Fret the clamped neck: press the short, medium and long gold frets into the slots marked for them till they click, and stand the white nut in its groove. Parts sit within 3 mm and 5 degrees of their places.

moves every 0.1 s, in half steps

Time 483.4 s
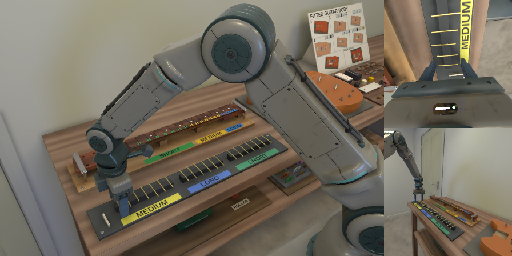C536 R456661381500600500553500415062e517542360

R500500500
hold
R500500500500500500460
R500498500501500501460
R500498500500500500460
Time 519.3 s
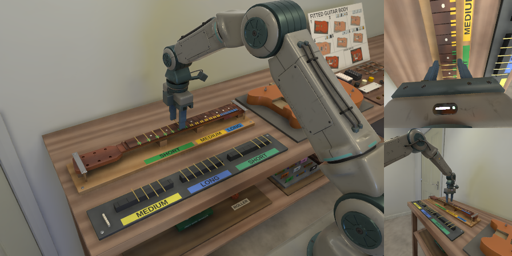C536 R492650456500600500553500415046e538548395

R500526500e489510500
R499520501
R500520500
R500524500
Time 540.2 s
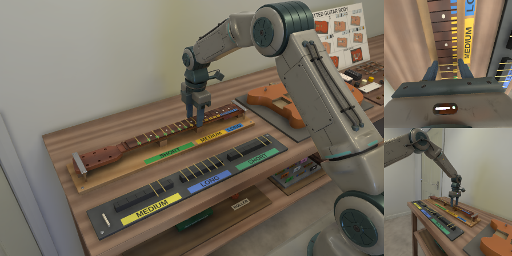C536 R506653465500600500554500416050e544549400

R500522500
R500512500
R500498500
R500496500
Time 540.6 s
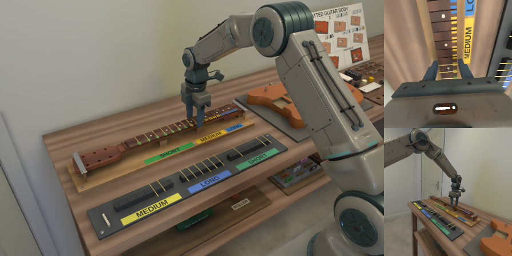C536 R506654465500600500554500416050e544550400

hold
hold
R500496500500500500515
hold
hold
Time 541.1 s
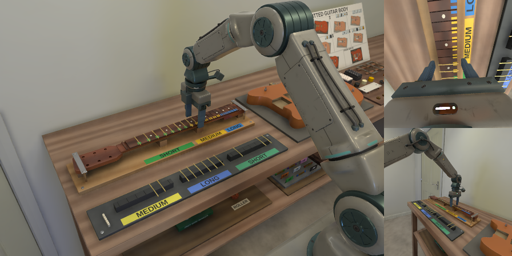C536 R506653465500600500554500416065e544549400

hold
R500492500
R500480500
R494472486
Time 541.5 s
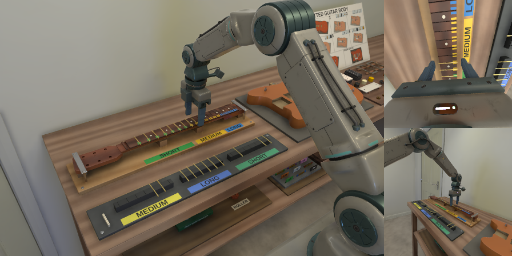C536 R506650465500600500553500415065e544549399

R486472460
R473478433501500501500
R465484414
R462492402
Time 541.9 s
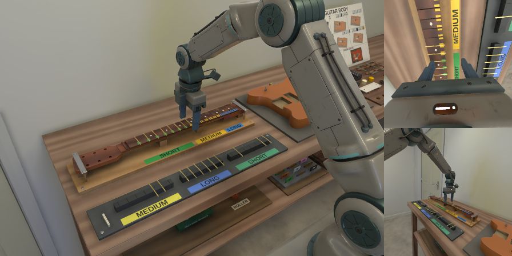C536 R500646451500600501553501415065e544541391

R461496398
R459500397
R461502398
R461504398500498500500
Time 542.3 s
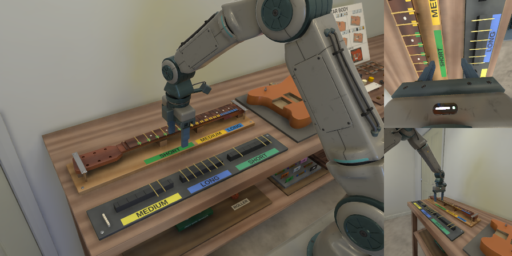C536 R492646429500600501553501415065e541534380

R461508398
R461512398
R461516398499500501500e478490452
R462520402
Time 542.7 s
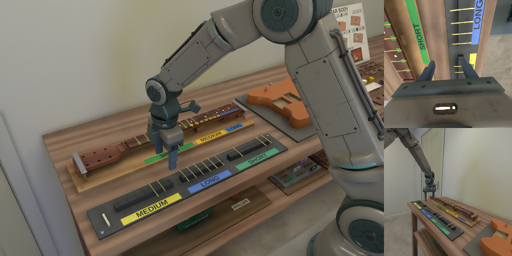C536 R484649408499600501554501416065e537531370

R464528406
R469536423
R480542446500498500500
R489540472
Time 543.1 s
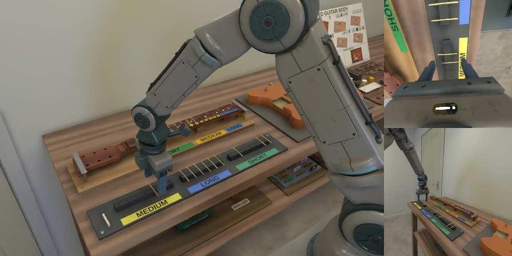C536 R478657394499600501555502416065e531532364

R496534490
R500524497
hold
hold
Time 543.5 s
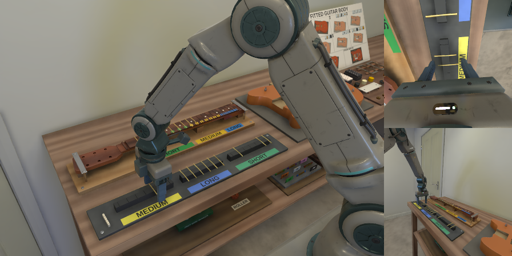C536 R478661393499600501555501416065e528534365

hold
R499500501500500500460
R499500501500500500460
R500500500500500500460
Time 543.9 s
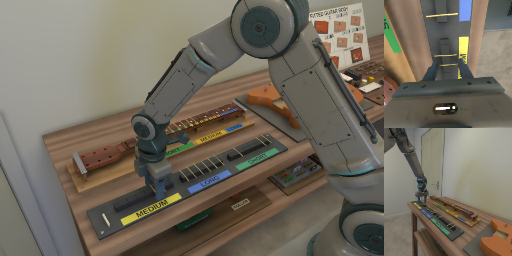C536 R478661393499600501555502416050e528535365

R500500500500500500490
R501494499500500500490
R500482500500500500490
R504468510
R513460530
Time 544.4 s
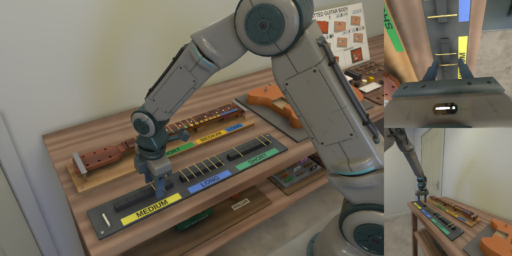C536 R478657394499600501555502416050e530533364

R525460554
R534464577500502500500
R538472589
R541480595
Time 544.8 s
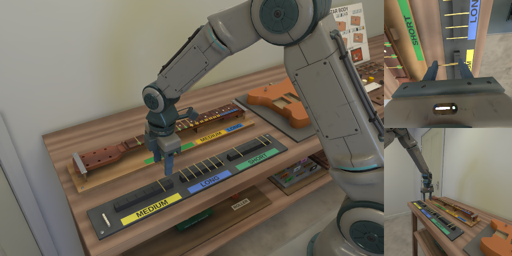C536 R484650408499600501554502416050e537531369

R542484594
R542486594
R541488595
R542492596
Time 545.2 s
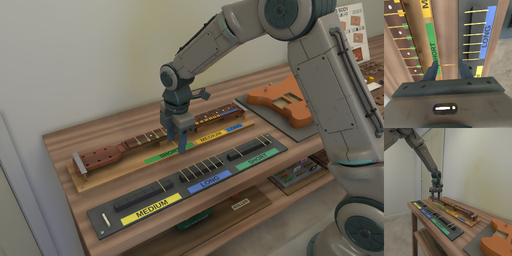C536 R493647427499600501554501416050e542533378

R542494596499500499500
R542496596e508526545
R541498595500502500500
R541500595
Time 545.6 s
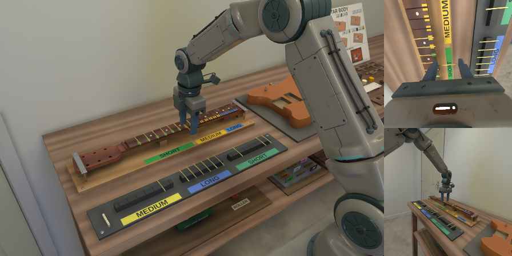C536 R501646448500600500554500416050e544538388

R541504592
R536508582
R528512565
R520514545501500499500
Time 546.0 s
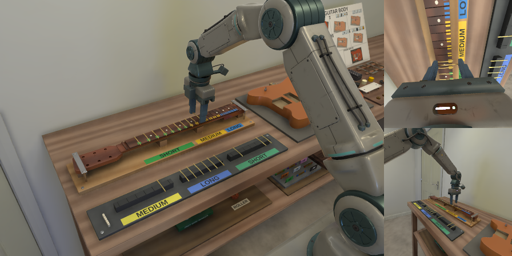C536 R509648465499600500554500416050e547545398

R511512526
R504506510
hold
hold
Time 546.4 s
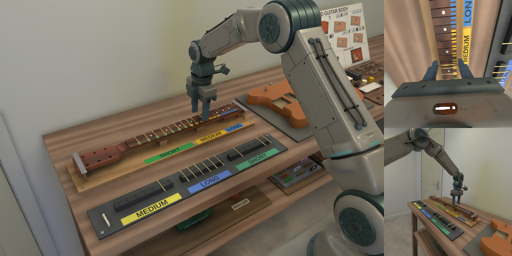C536 R510649468500600501554500416050e547548400

R500512500
R500522500
R500526500
R500520500
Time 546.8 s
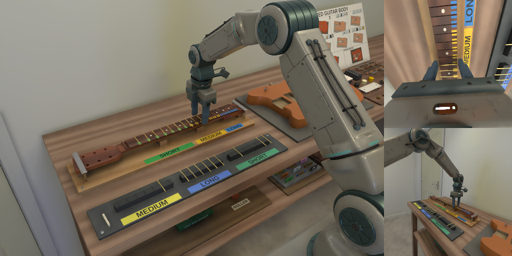C536 R510653468500600500554500416050e546549401

R500520500
R500522500
R500512500
R500498500
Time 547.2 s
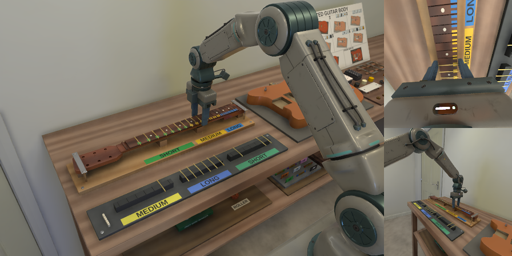C536 R510654468500600501554501416050e546550401

R500494500
hold
hold
R500494500500500500515
hold
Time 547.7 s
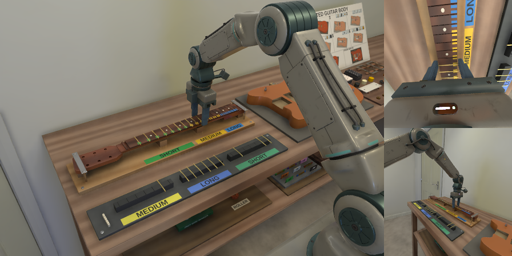C536 R510654468500600500554500416052e546549401

hold
hold
R500496500
R500484500
